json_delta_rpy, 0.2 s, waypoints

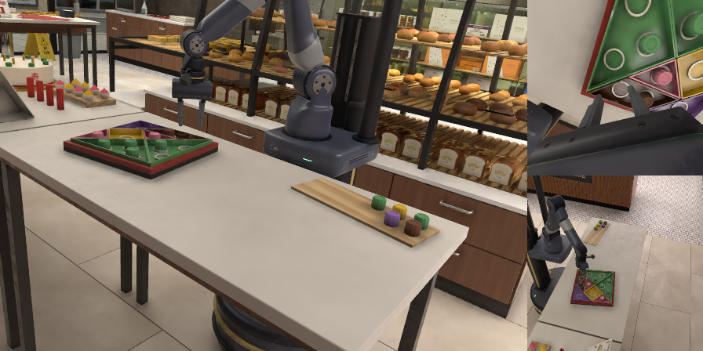R 383 -202 908, -1 0 -100, 78 -63 -1, 46. Base. Camera 1285 745 1269, -75 -55 -36, -62 78 11

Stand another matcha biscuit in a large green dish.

{"arm": {"position": {"x": -6.5, "y": 52.1, "z": 0.1}, "rotation": {"roll": 0.3, "pitch": 0.0, "yaw": 0.0}}}
